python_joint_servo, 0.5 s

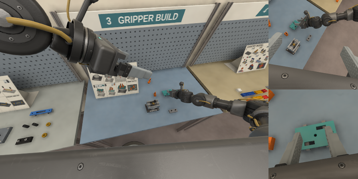R joints 44 57 -85 95 -1 -32 -98, 586 -371 935, 74 10 -67, 14 -99 0, 43. L joints 138 29 -87 144 -42 -5 -13, 335 -17 1449, 32 -74 -59, -88 -47 12, 110. Torso joints 925. Base. Camera 124 -5 1612, 59 -4 -80, -6 -100 0
right.servo_j([0.765, 0.993, -1.482, 1.664, -0.013, -0.566, -1.710])
right.gripper.move(0.043)
left.servo_j([2.403, 0.505, -1.512, 2.512, -0.727, -0.085, -0.228])
left.gripper.move(0.110)
torso.move(0.925)
base.move(0.000, 0.000, 0.000)

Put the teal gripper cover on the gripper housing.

right.servo_j([0.766, 0.963, -1.482, 1.614, -0.014, -0.546, -1.713])
right.gripper.move(0.083)
